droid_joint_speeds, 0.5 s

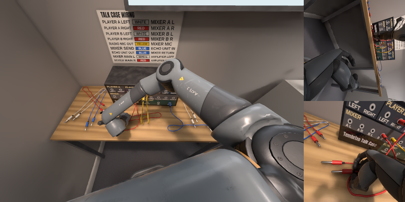R joints 88 11 -108 84 -130 71 -33, 477 85 801, 13 22 -97, 84 -55 -1, 7, tips 18 29 108, 25 62 109, 6 44 75, -13 40 67. L joints -53 24 -25 74 -28 67 129, 84 146 736, 21 -96 19, -87 -9 49, 12, tips 17 -26 108, 26 -66 109, 6 -44 75, -13 -40 66. Torso joints 691. Base. Head -16 52. Camera 121 -21 1439, 59 -17 -79, -28 -96 0

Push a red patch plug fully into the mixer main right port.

[0.01, 0.00, 0.00, 0.01, 0.00, 0.01, 0.00, 0.94, 0.000, -0.003, -0.002, 0.000, -0.017, 0.000, 0.000, 0.000, 0.000, 0.000, 0.000, 0.000, 0.00, 0.00, 0.00, 0.00, 0.00, 0.00, 0.00, 0.87, 0.000, 0.000, 0.000, 0.000, 0.000, 0.000, 0.000, 0.000, 0.000, 0.000, 0.000, 0.000, 0.000, 0.000, 0.000, 0.000, 0.00, 0.00]
